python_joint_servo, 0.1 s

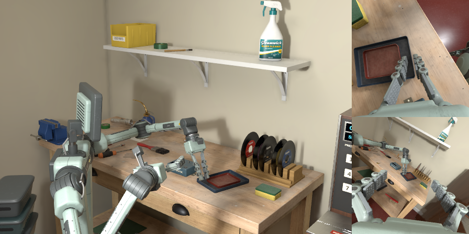R joints 28 63 31 102 -43 87 -44, 421 -336 299, 35 93 -10, 91 -31 27, 116. L joints 89 44 -71 97 -84 79 -9, 613 95 53, 24 -44 -87, -88 -48 0, 18. Torso joints 276. Camera 367 -1610 824, 7 96 -28, 100 -7 0
right.servo_j([0.487, 1.106, 0.535, 1.777, -0.756, 1.522, -0.771])
right.gripper.move(0.116)
left.servo_j([1.555, 0.775, -1.235, 1.686, -1.463, 1.375, -0.157])
left.gripper.move(0.018)
torso.move(0.276)

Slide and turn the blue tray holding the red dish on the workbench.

left.servo_j([1.533, 0.784, -1.242, 1.705, -1.476, 1.356, -0.154])
